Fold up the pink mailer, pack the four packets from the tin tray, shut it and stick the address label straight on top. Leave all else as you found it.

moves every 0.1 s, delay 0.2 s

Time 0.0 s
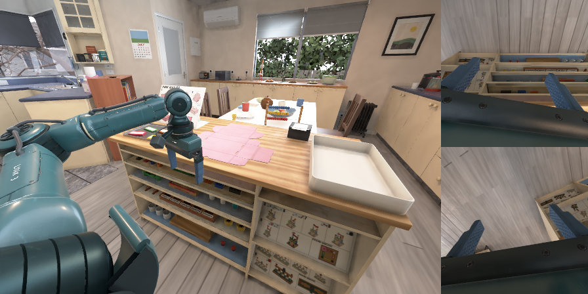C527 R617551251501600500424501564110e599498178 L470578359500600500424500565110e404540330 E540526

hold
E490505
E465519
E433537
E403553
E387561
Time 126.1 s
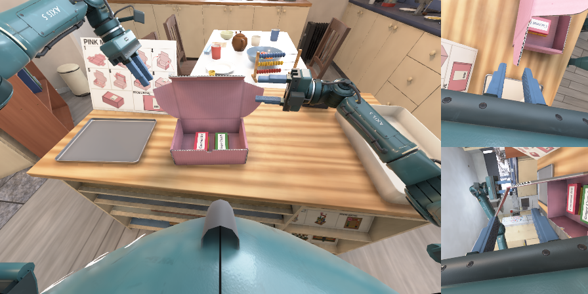C548 R527564366401510513513597520054e602576289 L439566380538592500499501400028e405531308 E500548

R507500507524479479500
R506500509523480479495
R505501510523480479500
R505502510523480479495
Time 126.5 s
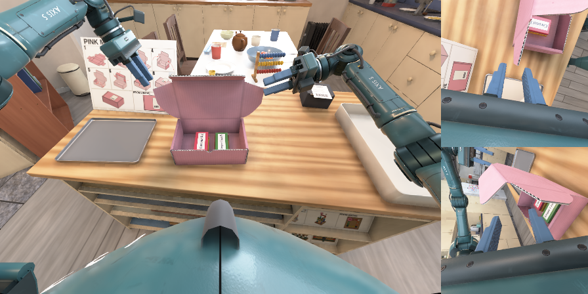C548 R530565369407537494528579554043e596565299 L439566380538593500499501400028e405531308 E500548

R505501510523480479500
R505501510524480479496
R505501510524480479500
R505501511523480479495
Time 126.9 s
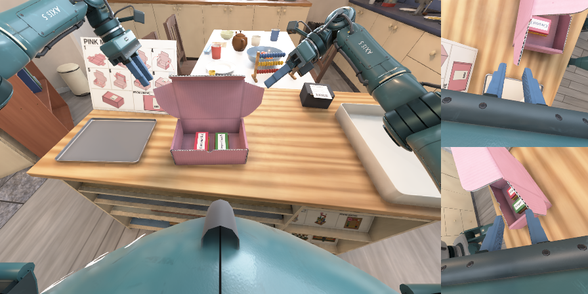C548 R532565373428568487527545585033e586550309 L439566380538593500499501400028e405531308 E500548

R505501511523480479500
R505501509520482482500
R502501505511490490500
hold
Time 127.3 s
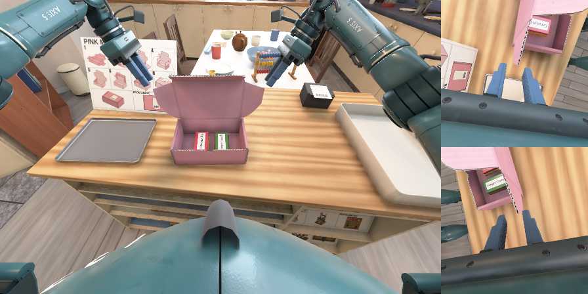C548 R535566378459591499503503600028e580540312 L439566380538592500499501400028e405531308 E500548

hold
R496507498504499500500 L505508496504499500500
R492515495508499500500 L510516492508498500500
R491520496506499501500 L511520494506499500500
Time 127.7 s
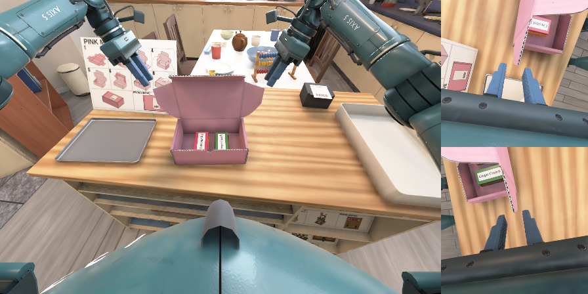C548 R534567378462593503500497600028e582541311 L440567379538593503500503400028e402532307 E500548

R491522500502500501492 L510521499502500500492
R490524502500500500500 L510524502
R490523501500500500476 L510524502500500500476
R494514501 L506514501
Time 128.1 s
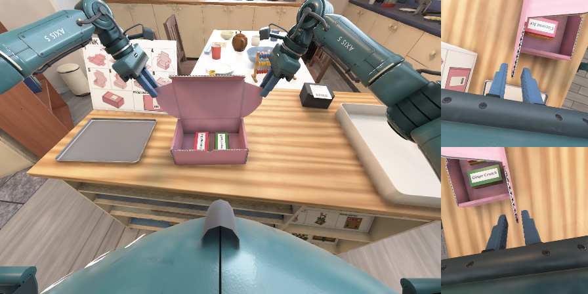C548 R530577378462592507499492600020e584547310 L444576378538592508501508400020e398537305 E500548

L502504500
hold
R500500499500502500500 L500500499500498499500
R499502494500513501500 L501501494500487499500
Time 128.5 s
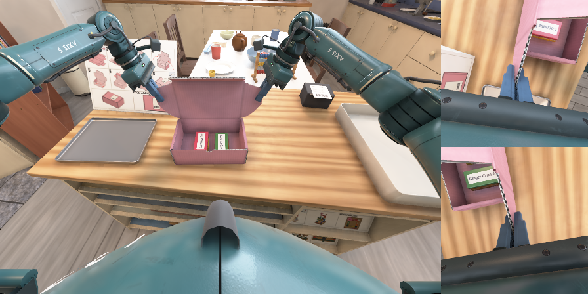C548 R529580378462592507499492600002e584549310 L446580378537592508501509400002e398539305 E500548

R498503489500526502500 L502503489499473498500
R495504485500536502500 L504504485499464497500
R493504484500541503500 L507504484499459497500
R490504484500543503500 L510504484499457497500e487492488
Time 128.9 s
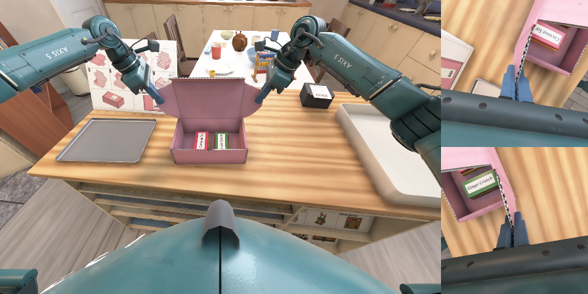C548 R528581374464591521534492594002e592552306 L447580374535591522536509407002e389538299 E500548

R487504486499544503500 L512504486499457497500e496488495
R485505488500543503500 L514504488499458497500e503492502
R484505489501541503500 L515505489501459497500e510498509
R484506491503538504500 L515505491503461497500e514501513
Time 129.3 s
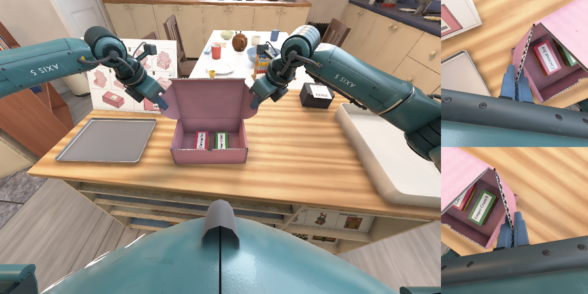C548 R523581368476589539580495560002e595553304 L451580368523589540581505441002e385535295 E500548

R485507492505534504500e477510510 L514506492505466496500e516501514
R488508493508527504500 L511508492508474496500
R492511492511518504500 L507511492511482497500
R496513491514509502500 L504513491514490498500
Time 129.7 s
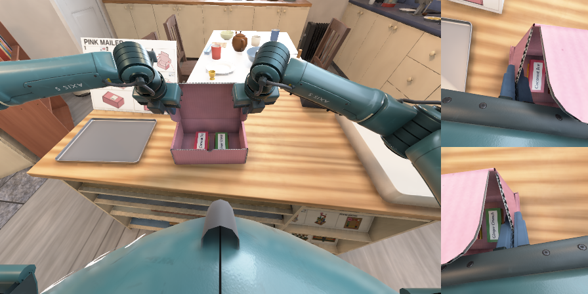C548 R516583363497583556600500504002e586557308 L458583363502583556600500497002e391535300 E500548

R499516490516504501500 L501515491516496500500
R500517491516501500500 L499517491516500501500
R501518491516499499500 L499517492516501501500
R500515492513498499500e505499497 L499515494513501501500
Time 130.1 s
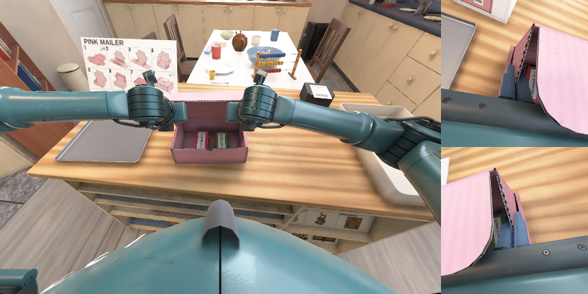C548 R515588359500564577600504496002e588563305 L459588359498564577600497505002e390542299 E500548

R500510495507499499500e502476506 L499511496507501501500
R499508497504500499500e497463512 L504508497504501500500e507488507
R500507498503500500500e492458513 L504508497503501500500e519456516
R501506499502500499500e492465509 L499506499502501501500e519450512
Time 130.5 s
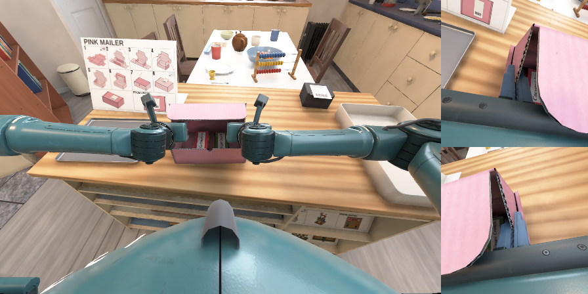C548 R515592357500550587600503498002e590556306 L460592357498550587600497504002e390545300 E500548

Re495482504 L497504500e511473504
R501503500 Le504490501
L499503500498499500500
hold
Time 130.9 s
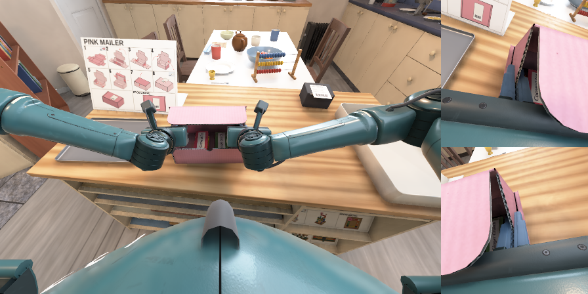C548 R515593356500547588600503499002e588547308 L460593357499547588600497502002e396531303 E500548

hold
hold
R500502501498501500516
hold
R500501500
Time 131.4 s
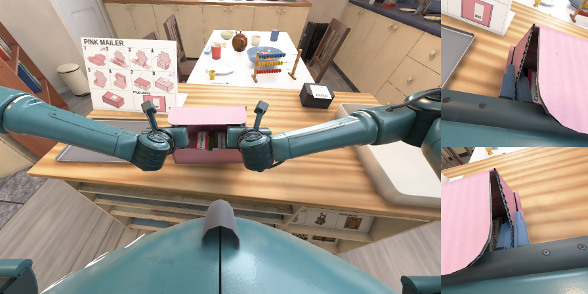C548 R515594356500547588600503499003e587548309 L460593357499547588600497503002e396531303 E500548

R499497497
R499490485
R500485474
R500483470e499487502
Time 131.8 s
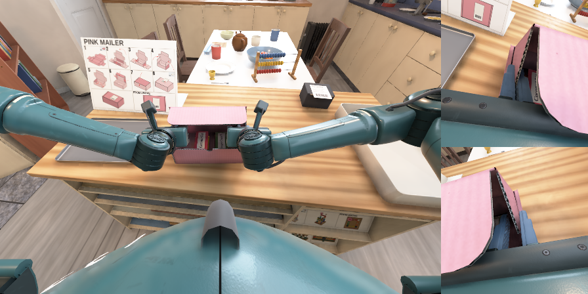C548 R515592353500548588600503498018e587547308 L460593357499547588600497503002e396531303 E500548

R503483473498499499503e500476501 Le501500500
R518480486489493497500e531467483
R532476499479486496506e557462461
R530473504475481495500
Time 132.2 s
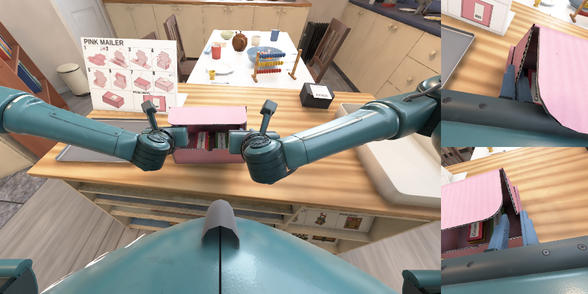C548 R516585343498551586600502501021e588541309 L460593357499547588600497503002e396531303 E500548

R518471505476478494506
R504473507478474492500
R494475507480471491506
R486478507481469491500
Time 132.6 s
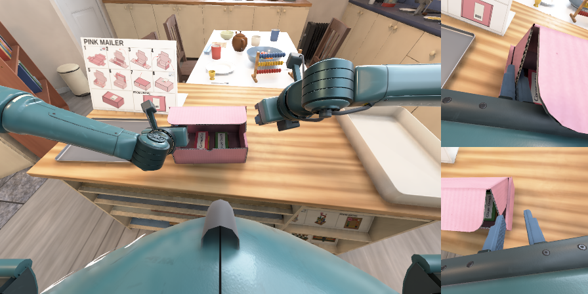C548 R527572345481580556593497536032e608525291 L460593357499547588600497503002e396531303 E500548

R480482507482468490505
R470489508485465486500
R461496509489461484505
R456503509492459483500
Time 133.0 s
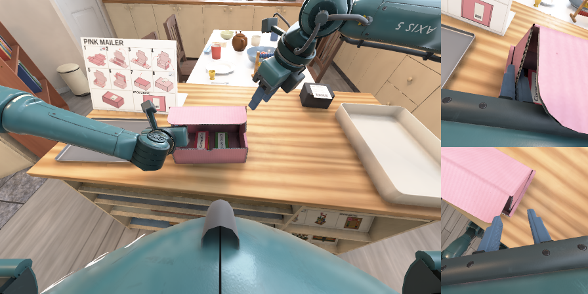C548 R518564349477595522565498576043e595519300 L460593357499547588600497503002e396531303 E500548

R455509509494460483500
R461519508495467486500
R471527506496475490500
R486519504498487495500
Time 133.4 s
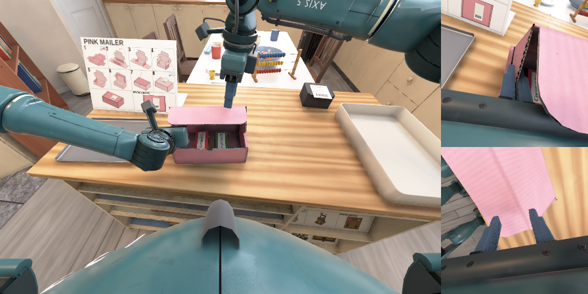C548 R499568352495600502511499599048e566520312 L460593357499547588600497503002e396531303 E500548

R496506502500496499503 L498502501498500500516
hold
L499501502
L499498501
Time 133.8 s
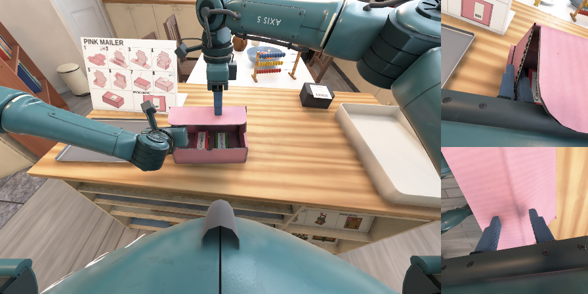C548 R495573353499600499499501600051e559522314 L459594356499548588600497503014e396531303 E500548

L499496497
L500491485
L500485474
L500483470
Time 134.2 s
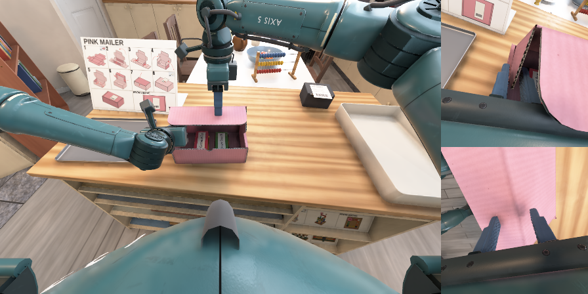C548 R495573353499600500499500600051e559522314 L459592354499549587600497503018e395530302 E500548

L496483474499500501500
L474485487491500501500e472481470
L452486503482500501497
L449488518480500500500e455494445
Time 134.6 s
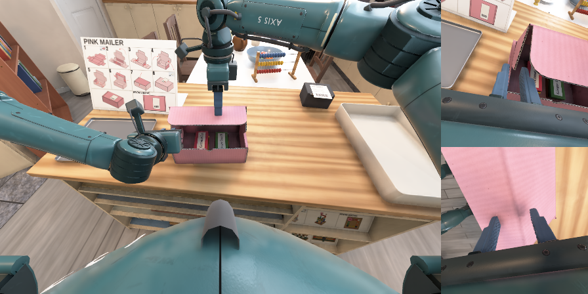C548 R495573353499600500499500600051e559522314 L455584343499553585600498503018e387525295 E500548

L458491530483501499493e475503465
L474496544490501499500e497499494
L490500555497500500493e513496518
L500504559e523497531
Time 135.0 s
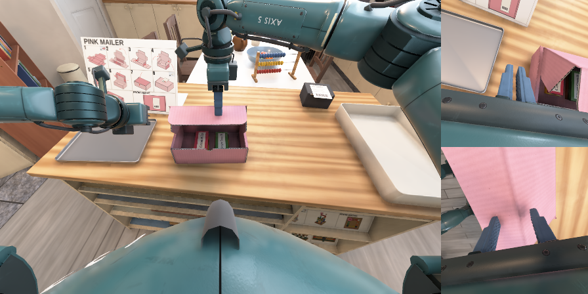C548 R495573353499600500499500600051e559522314 L437580356500571570600497502007e376523280 E500548

L505505556498500501500e528496533
L512505543489500501500
L520505528478501501500
L527504518473501500500
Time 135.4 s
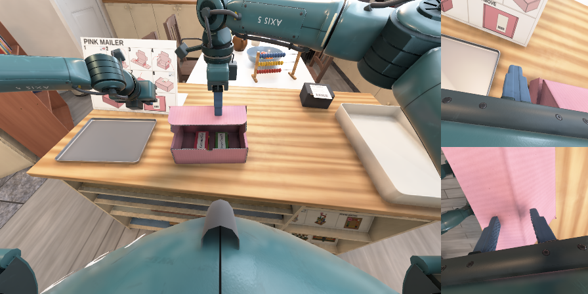C548 R495573353499600500499500600051e559522314 L438582380499577564600499503000e388521294 E500548

L530503512472501500500
L528503508476502500500
L523503507480502499500
L519502507482501499500
